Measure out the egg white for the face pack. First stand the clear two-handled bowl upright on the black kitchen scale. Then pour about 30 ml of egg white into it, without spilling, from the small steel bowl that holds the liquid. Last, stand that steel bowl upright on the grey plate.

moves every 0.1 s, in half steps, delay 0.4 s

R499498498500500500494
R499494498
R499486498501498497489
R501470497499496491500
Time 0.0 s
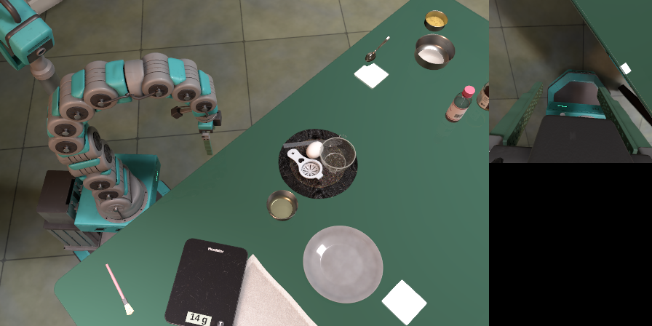C562 R462809431500600500495500400080e405723420

R502452499499492487489
R504434500499490482500
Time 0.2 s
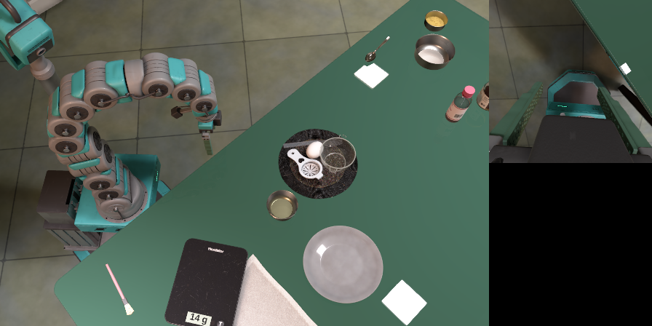C562 R462809431500600500495500400080e405723420

R506416499498488478494
R514412496500486477500
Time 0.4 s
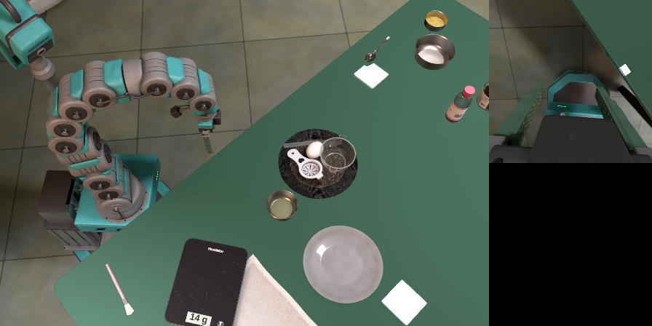C562 R462807431502600500496500400070e404723420

R525418495498486478495
R545434490498486478500
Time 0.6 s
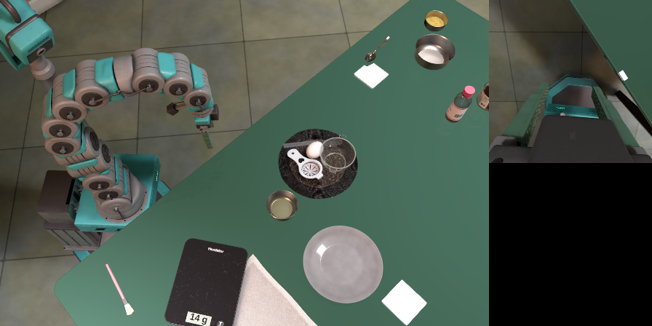C562 R463803431506600500499500400063e400721420

R563450484498486478494
R582468477499488482500
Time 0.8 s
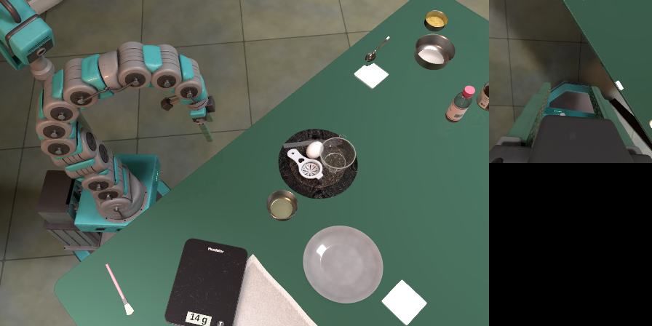C562 R463794431514599499503499400057e394719419

R597482475498488485494
R607492473495488484500
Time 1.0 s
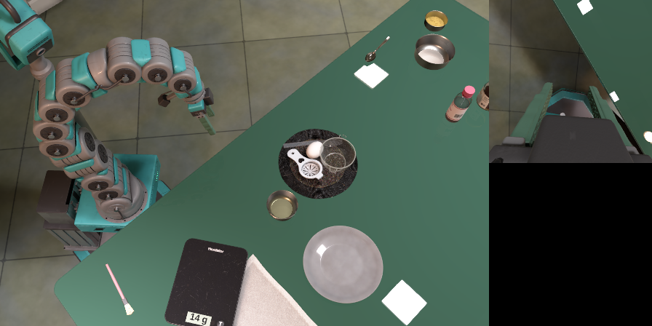C562 R467783430524597500510498400052e391717418

R609496472497488483495
R611496471498488485500
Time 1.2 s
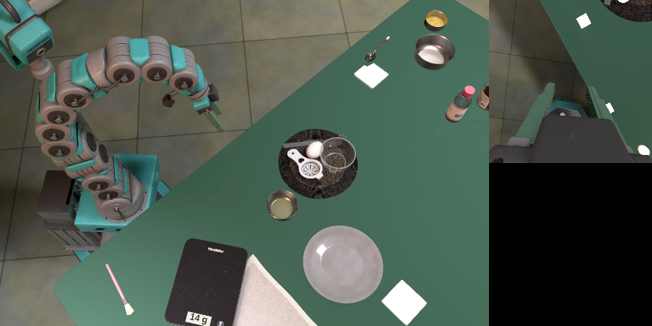C562 R474778428531595501515496401046e392717416

R613494470497490483494
R611494471497490483500
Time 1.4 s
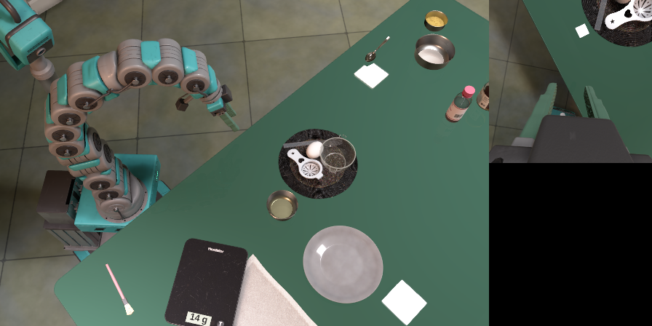C562 R485776426536593502519495402040e399717414

R608496471497488483497
R608494471499488482500
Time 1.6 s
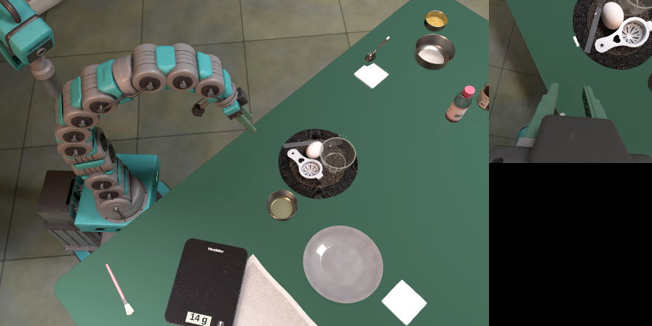C562 R497776423541591503523493403035e407718413

R605496473500490484500
R592494475498492485500
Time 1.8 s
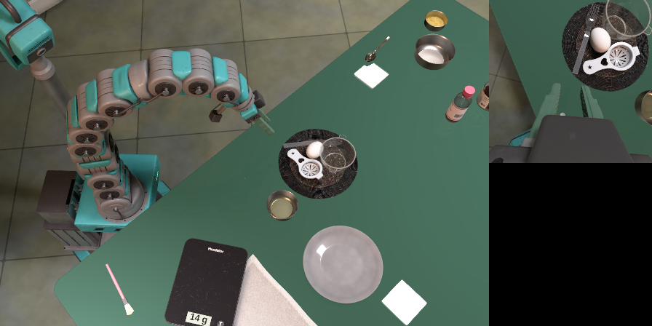C562 R509775420545589503526490404029e415719411

R577496480497492488500
R555496486498494489500
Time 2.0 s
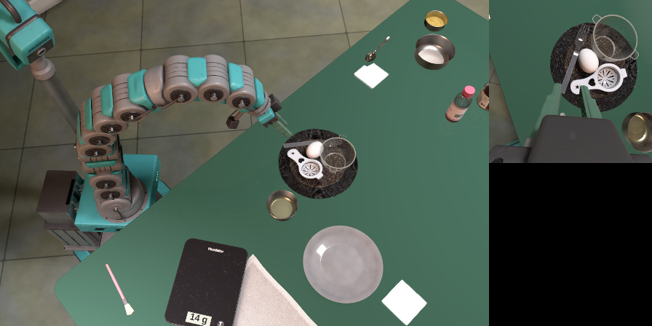C562 R521774417550587505530488405026e424721409

R536500490
R516498495500498496500
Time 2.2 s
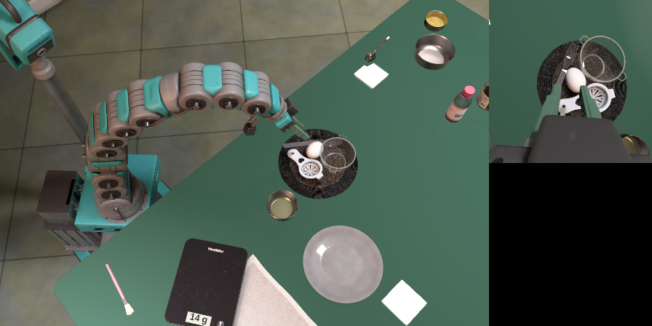C562 R532774414554584507533486407026e432724407

R505496497
hold
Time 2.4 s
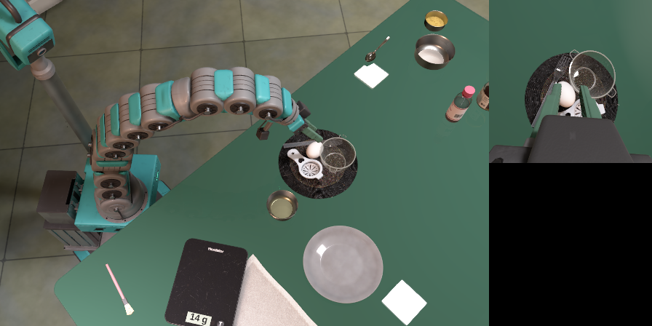C562 R540773413557582508535484408026e439726406

hold
hold
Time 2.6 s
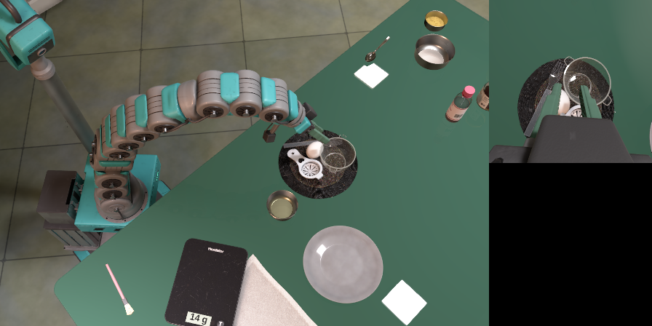C562 R543774412558581508536484408026e442728405

hold
R496498498
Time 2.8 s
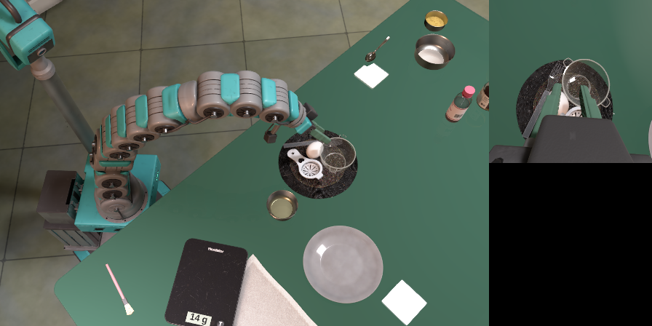C562 R544773412558581508536483408026e443728405

R496496498
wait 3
R501504502
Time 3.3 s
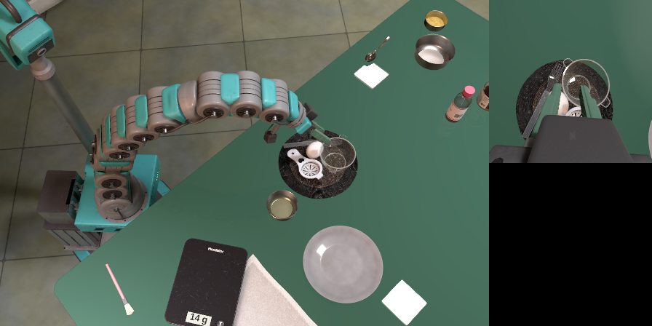C562 R544773412559581508536483408026e442728405

R505510504
R511522507
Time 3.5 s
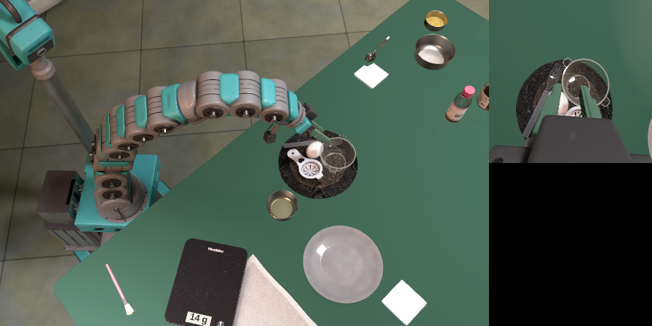C562 R543773412559581508536483408026e442728405

R515532510
R518538510
R520536509
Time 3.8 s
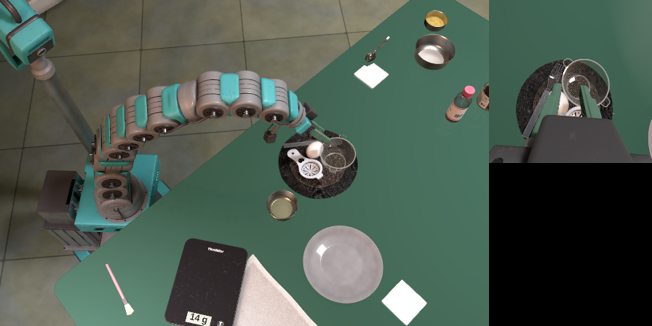C562 R543773412559581508536483408026e443728405

R517530506
R512524505
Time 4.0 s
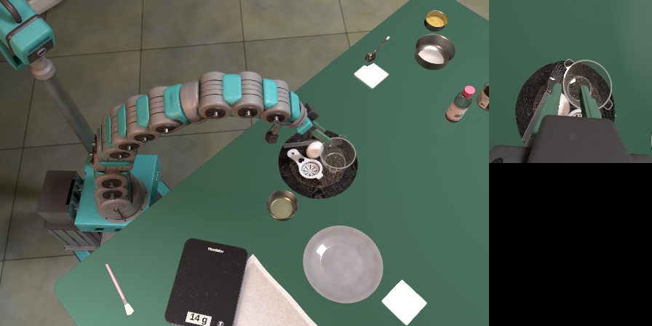C562 R545776413559581508536483408026e444729405

R505516501
R503508498
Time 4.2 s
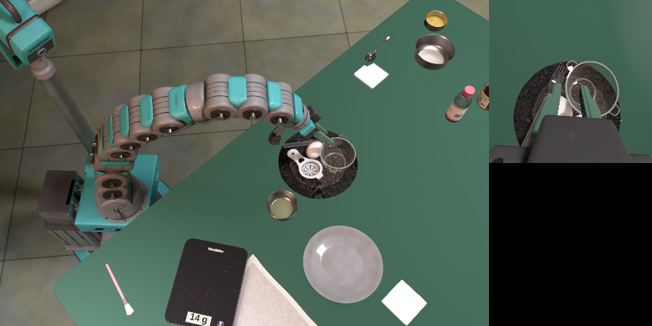C562 R547781414558581508536483408026e445731406

R501502497
hold
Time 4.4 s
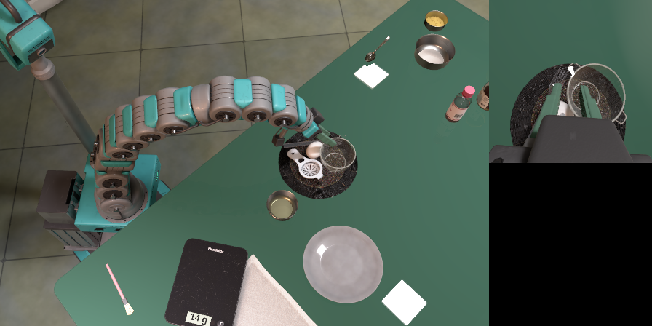C562 R549784415559581508536483408026e447732407

R497500499500500500480
hold
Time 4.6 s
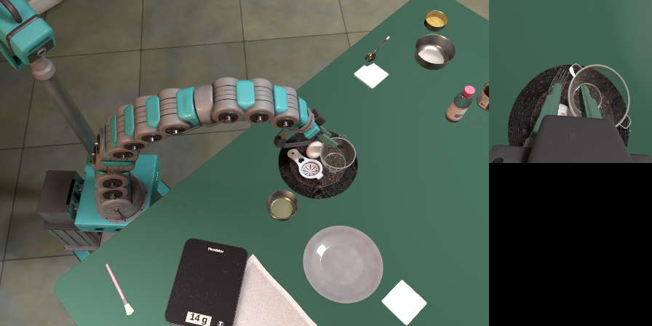C562 R550786416559581508536483408026e448733407

R499498498
hold
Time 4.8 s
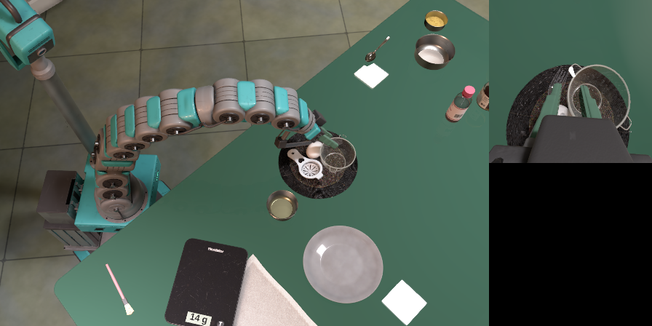C562 R551787415559581508536483408026e448733407

hold
hold
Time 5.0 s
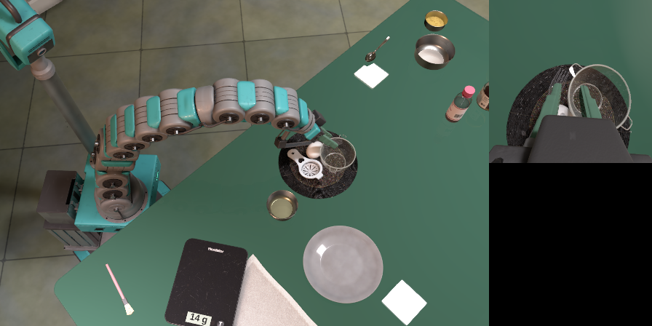C562 R551787415559581508536483408026e448733407

hold
hold
hold
